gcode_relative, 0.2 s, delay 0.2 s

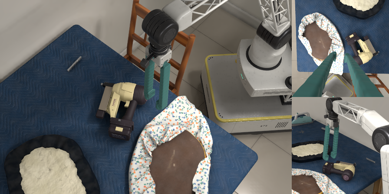R 764 508 1044, 0 6 -100, 62 -78 -5, 41. Camera 898 1303 2419, -6 -50 -86, -100 8 2

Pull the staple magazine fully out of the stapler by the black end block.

G91 G1 X42.4 Y-9.4 Z-14.5 A0.6 B-0.7 C4.4 S40.8
